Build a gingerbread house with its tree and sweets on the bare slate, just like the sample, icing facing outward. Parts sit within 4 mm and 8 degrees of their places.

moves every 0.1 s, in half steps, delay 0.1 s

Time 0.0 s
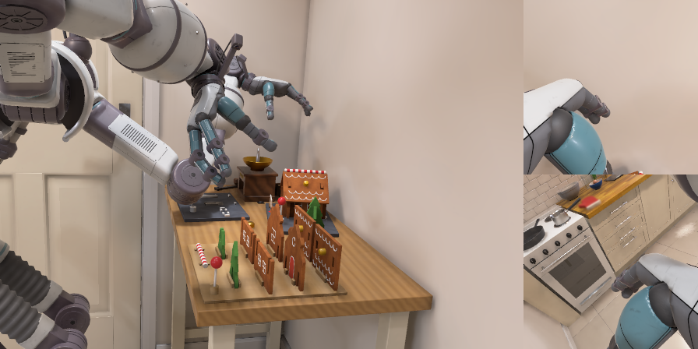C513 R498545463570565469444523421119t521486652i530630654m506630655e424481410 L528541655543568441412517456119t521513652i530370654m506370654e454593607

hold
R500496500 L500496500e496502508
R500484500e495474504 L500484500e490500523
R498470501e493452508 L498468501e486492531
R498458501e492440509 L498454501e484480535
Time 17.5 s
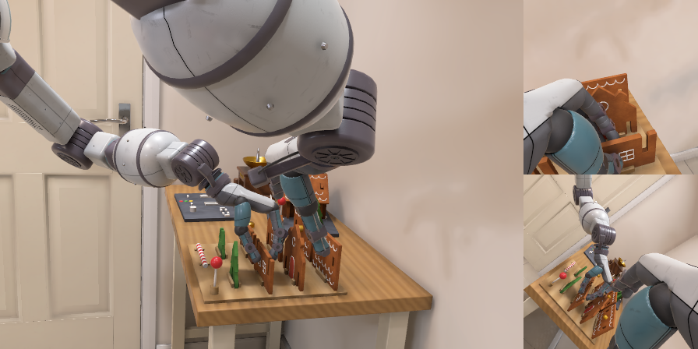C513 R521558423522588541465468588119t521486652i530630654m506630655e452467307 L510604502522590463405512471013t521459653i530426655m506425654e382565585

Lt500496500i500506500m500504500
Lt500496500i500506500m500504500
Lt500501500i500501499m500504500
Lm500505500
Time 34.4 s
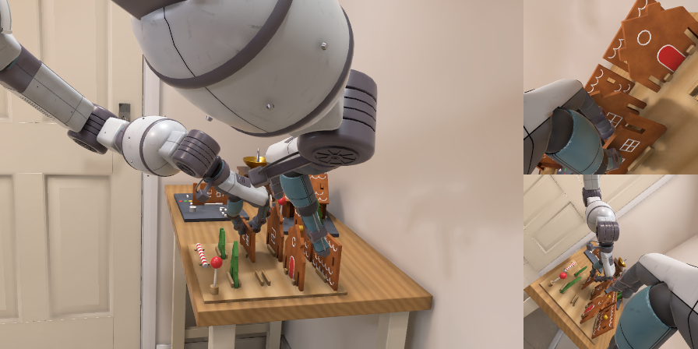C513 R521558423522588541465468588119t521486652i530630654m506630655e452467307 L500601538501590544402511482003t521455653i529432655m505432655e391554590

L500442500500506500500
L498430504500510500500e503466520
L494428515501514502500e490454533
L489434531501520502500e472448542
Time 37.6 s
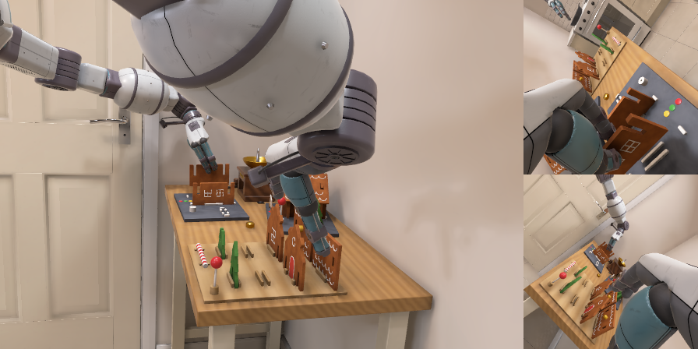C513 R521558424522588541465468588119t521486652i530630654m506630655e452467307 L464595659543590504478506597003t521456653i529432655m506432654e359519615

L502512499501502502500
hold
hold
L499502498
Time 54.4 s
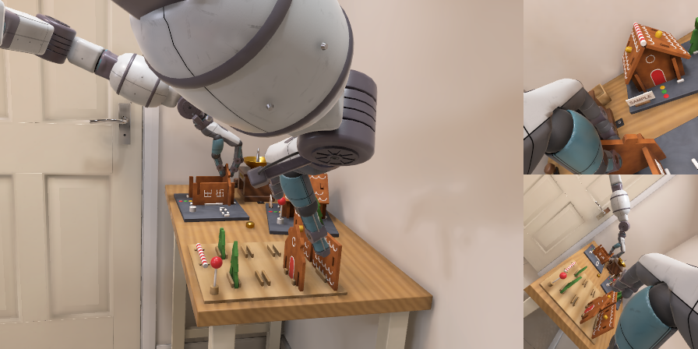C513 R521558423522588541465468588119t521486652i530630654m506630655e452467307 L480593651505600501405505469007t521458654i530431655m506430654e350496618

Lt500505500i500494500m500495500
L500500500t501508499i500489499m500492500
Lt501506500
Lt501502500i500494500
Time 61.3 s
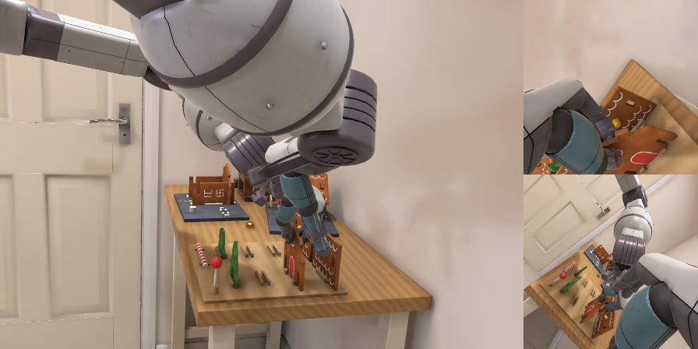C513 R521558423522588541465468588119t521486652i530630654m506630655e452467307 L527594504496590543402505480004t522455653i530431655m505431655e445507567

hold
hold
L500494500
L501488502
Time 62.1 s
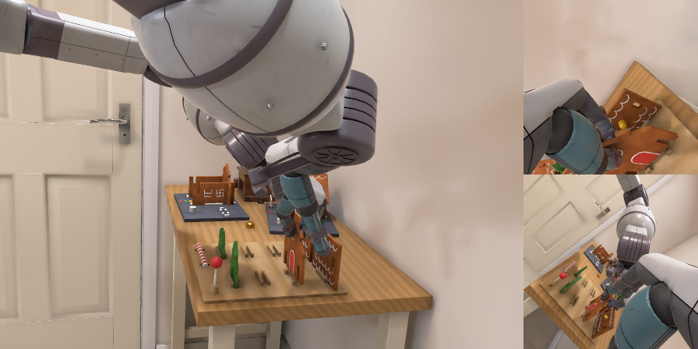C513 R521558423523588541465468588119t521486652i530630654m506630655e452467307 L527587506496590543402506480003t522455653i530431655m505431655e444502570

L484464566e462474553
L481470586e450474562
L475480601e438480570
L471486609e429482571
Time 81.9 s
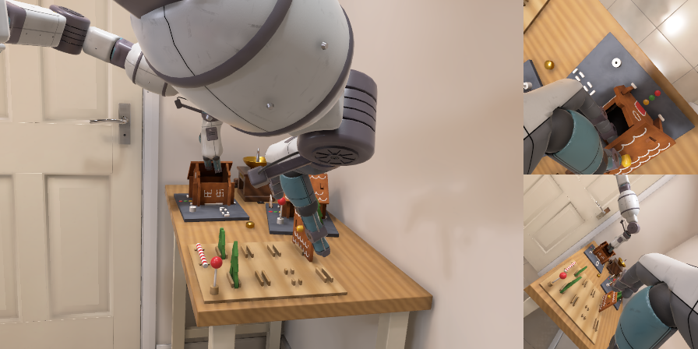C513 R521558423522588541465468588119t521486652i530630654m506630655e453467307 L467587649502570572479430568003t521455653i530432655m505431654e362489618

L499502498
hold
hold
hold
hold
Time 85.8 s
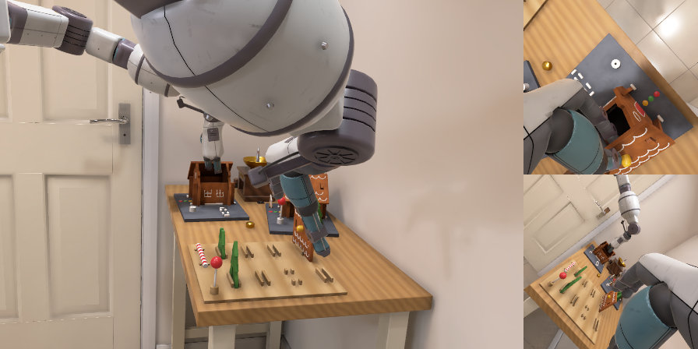C513 R521558423522588541465468588119t521486652i530630654m506630655e453467307 L467587648500569573480429567004t521455653i530432655m506431654e363490618

hold
L500500500
Lt501492497i500505498
Lt500497500i500502500m500501500
Lt500501500i500499500m500499500
hold
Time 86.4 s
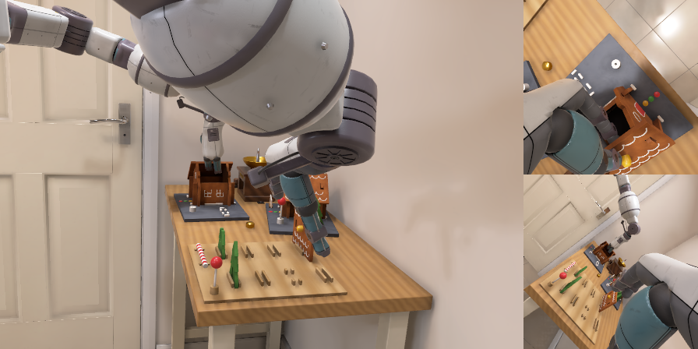C513 R521558423522588541465468588119t521486652i530630654m506630655e453467307 L467587648500569573480429567007t521458654i530431655m506430654e363490618

Li500499500m500499500
Lt500501500i500499500m500498500
Lt500503500i500497500m500496500
Lt500506499i500492499m500493500
Lt500507499i500490499m500493500
Lt501503500i500493500
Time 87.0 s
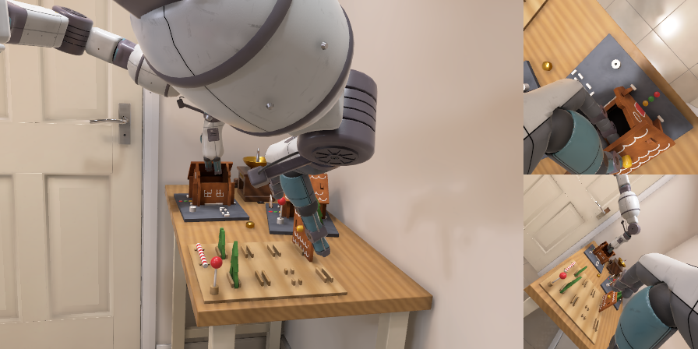C513 R521558423522588541465468588119t521486652i530630654m506630655e453467307 L467587648500569573480429567016t521461653i530426655m506425654e363490618

hold
hold
hold
L502496496
L501492492
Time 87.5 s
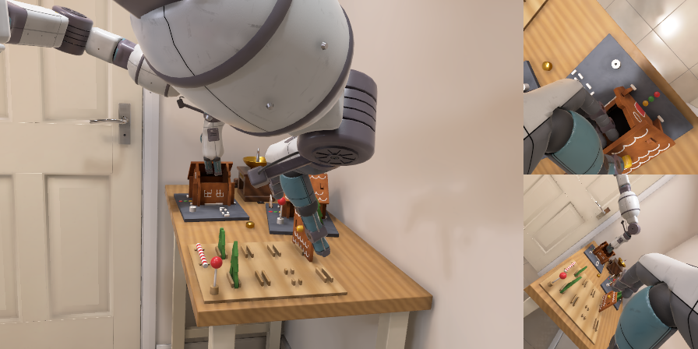C513 R521558423522588541465468588119t521486652i530630654m506630655e453467307 L467586648500569573480429567022t522463653i530421655m506421654e363490618

L503482485
L504474479497496500500t500501500i500499500m500499501
L507468464493490498500t500504500i500496500m500495501e503486500
L509470447489486496500t500508500i500492500m500492500e503488500
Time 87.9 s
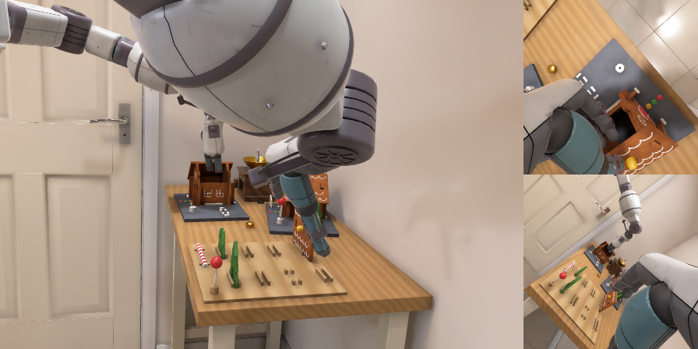C513 R521558423522588541465468588119t521486652i530630654m506630655e452467307 L468582643498571571477431568024t521464653i530420655m506420655e363488618

L511476430485482497500e504490499
L510484419481476495500
L511496405477472493500
L510508393475470491500
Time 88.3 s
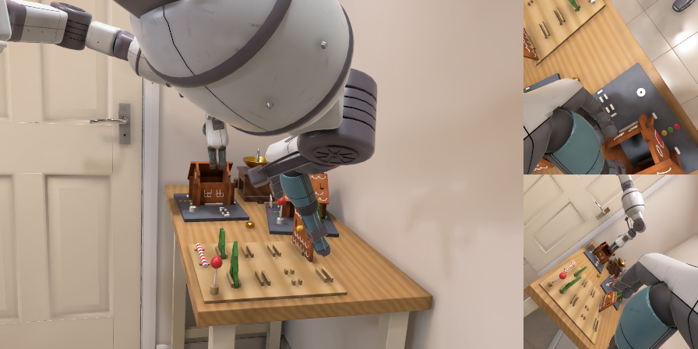C513 R520558423522588541465468588119t521486652i530630654m506630655e453467307 L470578625490580560462441572038t521471653i530413655m506413654e363487618

L512510389474468490500e500502500
L510510390476468489500
L509508389477470487500
L509510389476470486500
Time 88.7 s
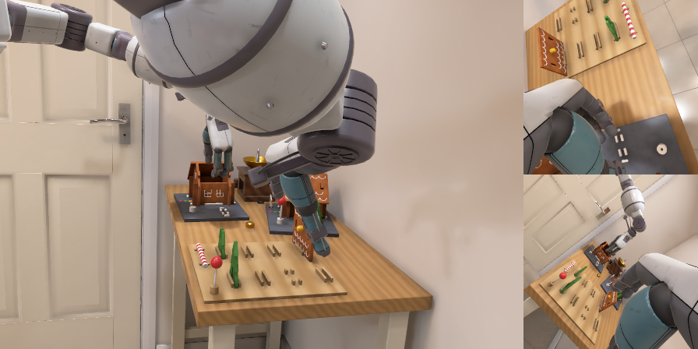C513 R521558423522588541465468588119t521486652i530630654m506630655e453467307 L472580600485589543442457569038t521471653i530413655m506413654e363488618

L509510389476470483500e491504502
L507512390478468482500
L506510388478468482500
L508510387480470480500
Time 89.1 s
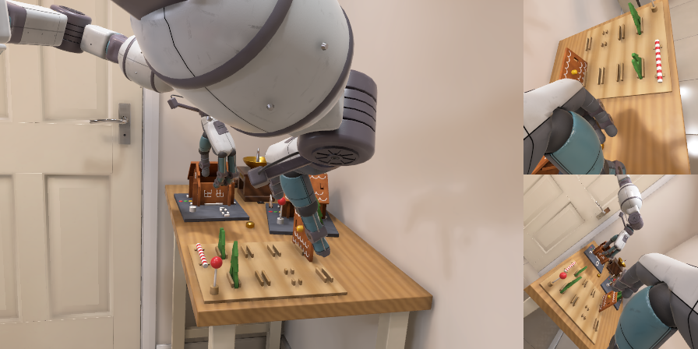C513 R521558423522588541465468588119t521486652i530630654m506630655e452467307 L474583575488596525422476558038t521471653i530413655m506413654e362490618

L508512387481470479500e504512499
L506512385483470478500e507516499
L505512384484470477500e516522498
L505512384486470476500
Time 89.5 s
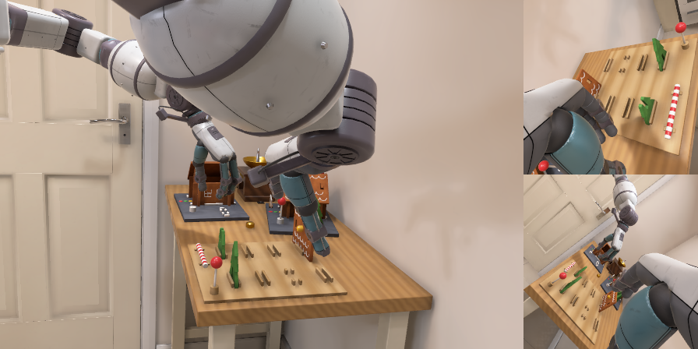C513 R521558423522588541465468588119t521486652i530630654m506630655e453467307 L477585550499599512409495540038t521471653i530413655m506413654e365493617

L505512384486470476500
L505512384487470474500
L506512381489470473500e561572477
L506512381491468472500e576582468
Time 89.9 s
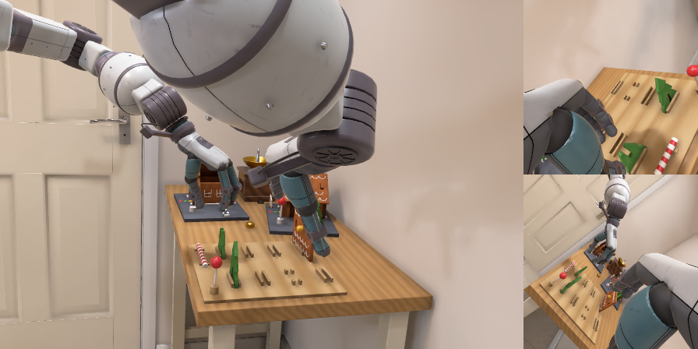C513 R520558423522588541465468588119t521486652i530630654m506630655e452467307 L478587528513599505403511521038t521471653i530413655m506413654e375506614

L507512380493468472500e594594454
L507514380496470472500e604606438
L507512383498470471500e606612421
R500500500 L506512388497472474500e602614407
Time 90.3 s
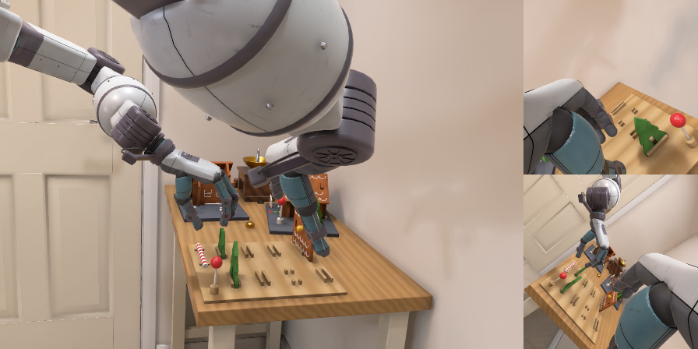C513 R521558423522588541465468588119t521486652i530630654m506630655e452467307 L480589503530595505405531497038t521471653i530413655m506413654e396527602

L502510402497476477500e587600406
L501510420500480480500e568582416
L502506445500486487500e546556436
L501506466499490493500e527536456
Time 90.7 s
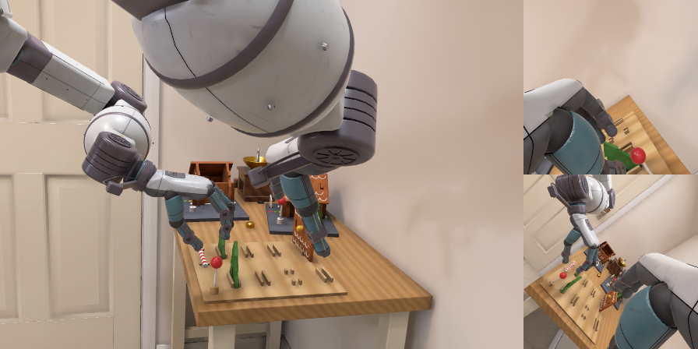C513 R521558423522588541465468588119t521486652i530630654m506630655e452467307 L482591483544589510413545480038t521471653i530413655m506413654e411544585

L500502484
hold
hold
hold
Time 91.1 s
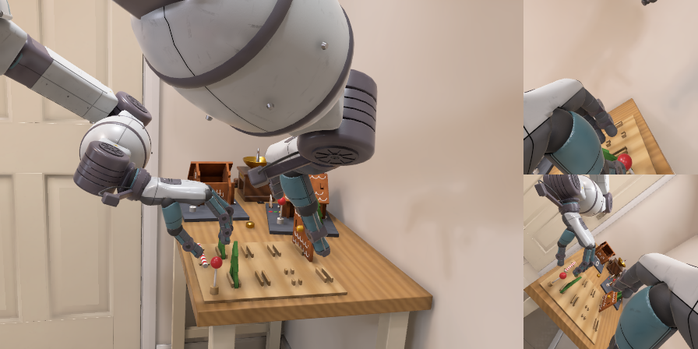C513 R520558424522588541465468588119t521486652i530630654m506630655e453467307 L482591481545589511414546478038t521471653i530413655m506413654e412546582

L502502499
L504506499502500499500
L506512498
L506516498501500502500
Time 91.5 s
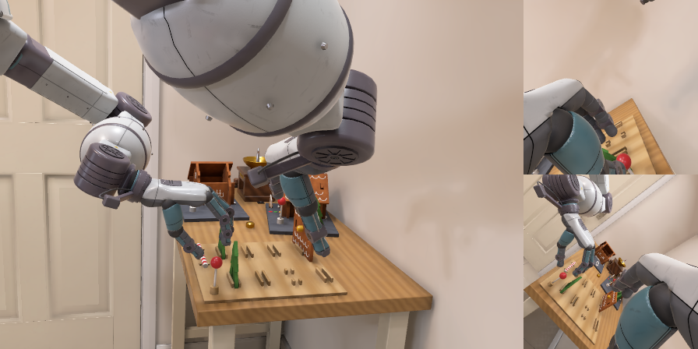C513 R521558423522588541465468588119t521486652i530630654m506630655e453467307 L483593481545588512414547478038t521471653i530413655m506413654e413547582

L507522499
L510528500
L508530501e500506497
L506524501e500502497
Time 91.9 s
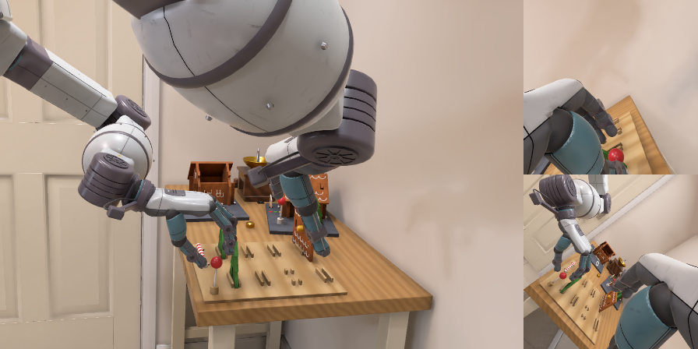C513 R521558423522588541465468588119t521486652i530630654m506630655e453467307 L485599481545589512414546479038t521471653i530413655m506413654e413549581

L504516502e499502498
L501512502
hold
hold
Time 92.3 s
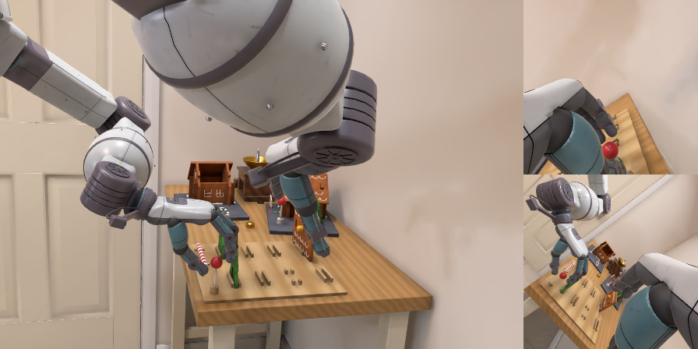C513 R521558423522588541465468588119t521486652i530630654m506630655e453467307 L485601481545589512414546479038t521471653i530413655m506413654e412549581

Lt500497500i500503500m500502500
Lt500493500i500507500m500505500
hold
Lt500495500i500507500m500505500
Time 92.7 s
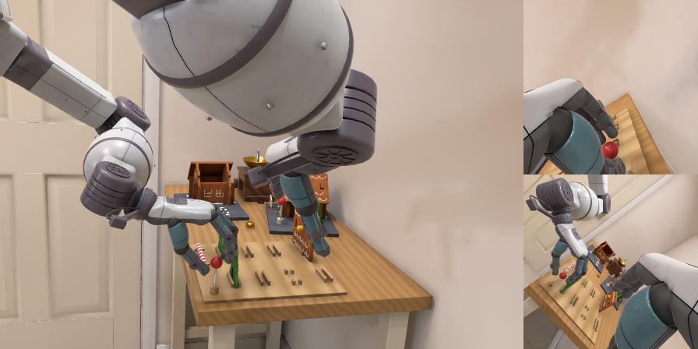C513 R521558423522588541465468588119t521486652i530630654m506630655e452467307 L485601481545589512414546479028t522466653i530418655m506417654e412549581

Lt500496500i500507500m500505500
Lt500496500i500507500m500505500
Lt500495500i500507500m500505500
Lt500495500i500507499m500505500
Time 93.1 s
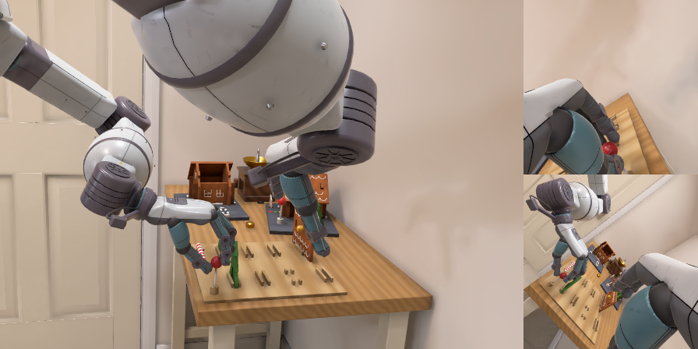C513 R521558423522588541465468588119t521486652i530630654m506630655e452467307 L485601481545589512414546479017t522461654i530426655m506423655e412549581

Lt499500500i500502499m500505500
Lt500496499i500504499m500500499
Lt501492497i499505498m500500498
Lt501490497i499506498m500501499
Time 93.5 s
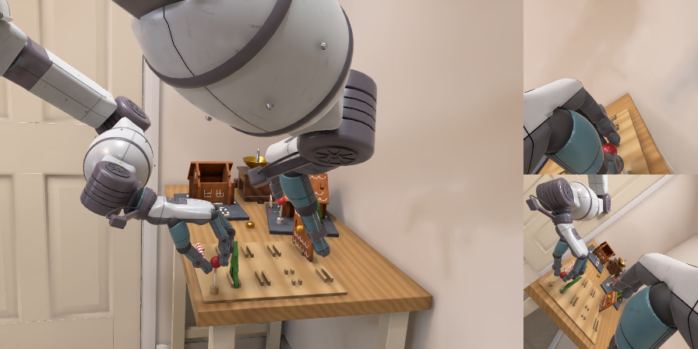C513 R520558423522588541465468588119t521486652i530630654m506630655e453467307 L485601481545589512414546479014t522461653i530428655m506424654e412549581

Lt501493498i500505498
Li500504499
hold
hold
L500494500
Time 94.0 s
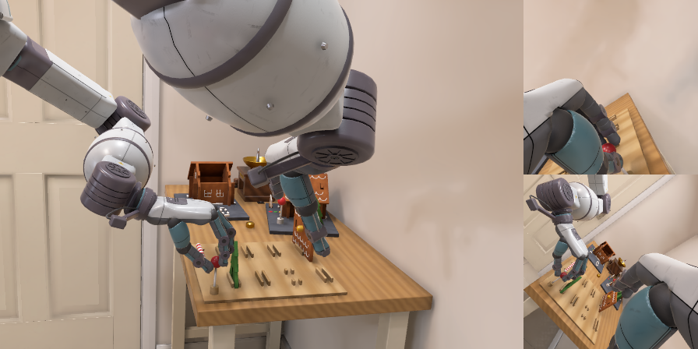C513 R521558423522588541465468588119t521486652i530630654m506630655e452467307 L485601481545589512414546479013t522459653i530429655m506424655e412549581

L500488500
L500476500
L500466503m500503499
L497458512500498500500e504480512
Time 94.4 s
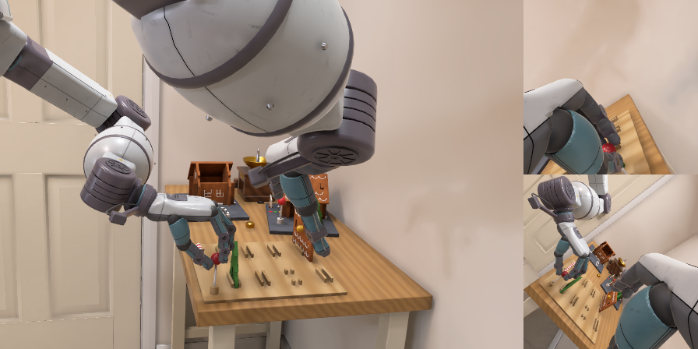C513 R521558423522588541465468588119t521486652i530630654m506630655e452467307 L485596482545589512414546479013t522460653i530429655m506424655e412548581

L494456528500494500500t500493498i500505498e498474520
L490462549500492500500e479472532
L486474567501492502500t500492498e461470544
L481490589501490502500m500504498e442470556
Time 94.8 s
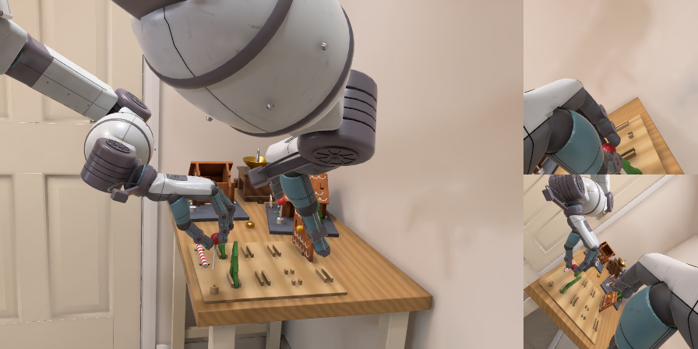C513 R521558423522588541465468588119t521486652i530630654m506630655e453467307 L483588491544589514415546474012t522459653i530431654m506424655e408542588

L478498604502488499500i499503499e427466563
L477504613500486500500e417464563
L477504613500486500500e413460558
L477508613501486502500t500492498e412458554
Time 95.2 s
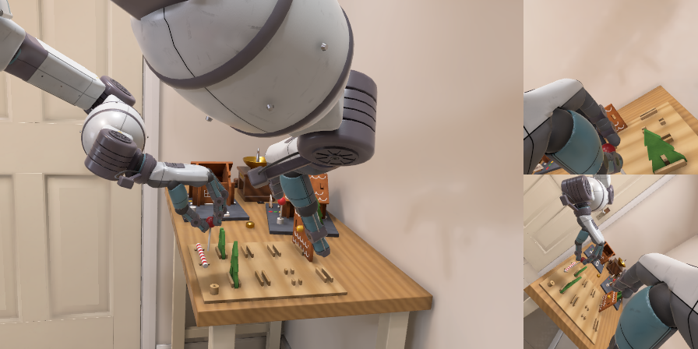C513 R520558424522588541465468588119t521486652i530630654m506630655e452467307 L478589515542589519418546467011t522459653i530430654m506424654e391534602

L478506614501486502500t500491498i500504499e413456548
L476506615500486500500e411456542
L475506614502486499500e413456538
L475506614502486499500e415454531
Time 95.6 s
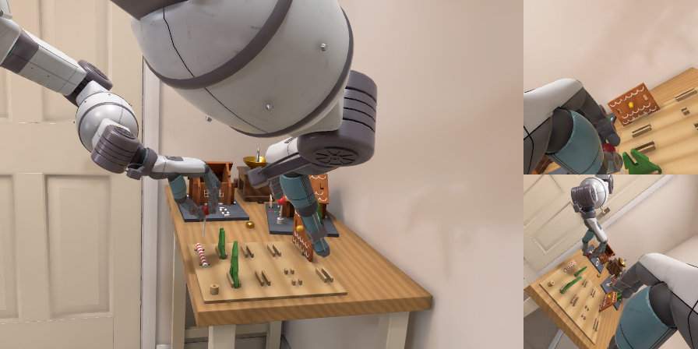C513 R521558423522588541465468588119t521486652i530630654m506630655e452467307 L473590537540589522421546459011t521459653i530430654m506424654e371524611

L477508613501486502500e419454526
L477506613501486502500e420454522
L477508613500486500500e424458517
L475508614500486500500e427458514
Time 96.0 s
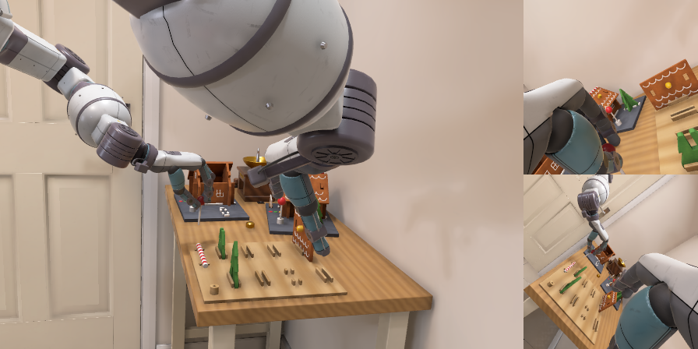C513 R520558423522588541465468588119t521486652i530630654m506630655e453467307 L468591562537589527426546452011t521459653i530430654m506424654e354514616

L477506613500486500500e436458510
L478506614501486502500
L478504614500486500500
L477506610500488500500
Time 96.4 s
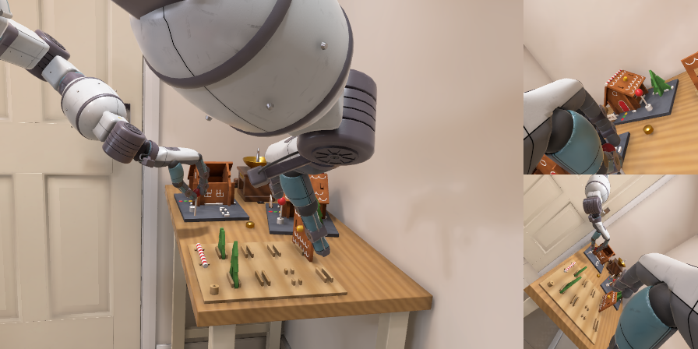C513 R520558423523588541465468588119t521486652i530630654m506630655e452467307 L462593587534589531431546444011t521459653i530430654m506424654e340506617

L478506604503488500500
L482504590503490500500
L486504572500492500500
L488502550500494500500
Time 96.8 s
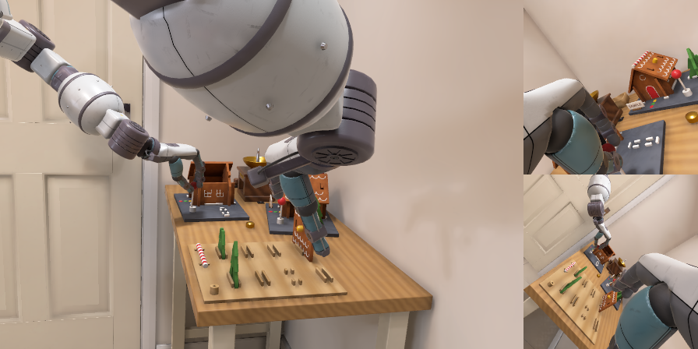C513 R520558424522588541465468588119t521486652i530630654m506630655e452467307 L457594610531589534436546439011t521459653i530430654m506424654e332501617

L494500531500496500500
L497500512
hold
hold
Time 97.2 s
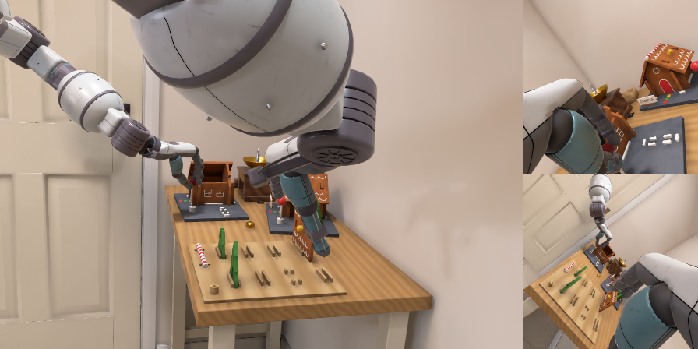C513 R521558423522588541465468588119t521486652i530630654m506630655e452467307 L456594614530589534437546437011t521459653i530430654m506424654e331500617

L500500500
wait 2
L502502499500498497500
L502504499502500496500
L502506499503500495500
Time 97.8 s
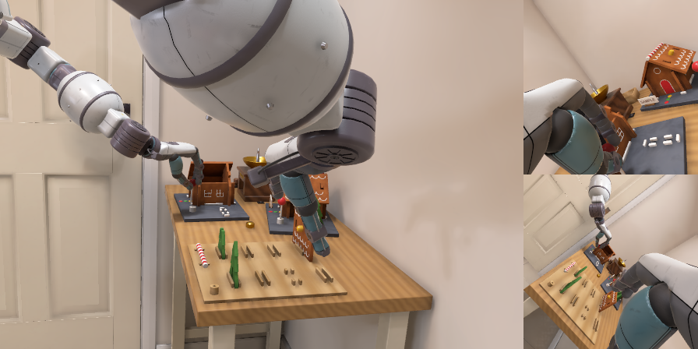C513 R521558423522588541465468588119t521486652i530630654m506630655e452467307 L456595614532588535438548438011t521459653i530430654m506424654e331501617

L503506500503500495500
L504506499502500493500
L502504499
L502504499
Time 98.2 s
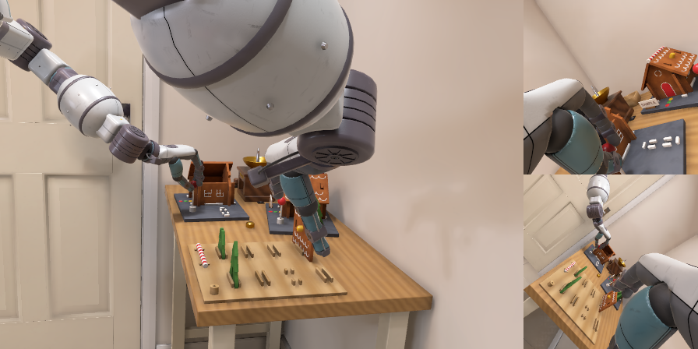C513 R521558423522588541465468588119t521486652i530630654m506630655e452467307 L457596614535586536440551438011t521459653i530430654m506424654e332502617

L500502500502500499500
hold
hold
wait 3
L500500500498500501500
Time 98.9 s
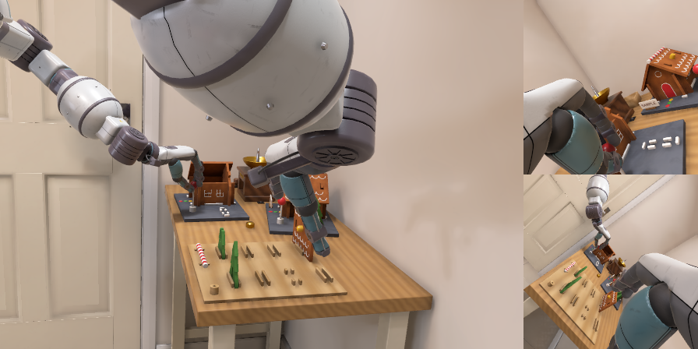C513 R521558423522588541465468588119t521486652i530630654m506630655e452467307 L457596614536586537440551439011t521459653i530430654m506424654e332502617

L500502500
L501506502498500501500
L500512500
L500514500i500503499m501505498
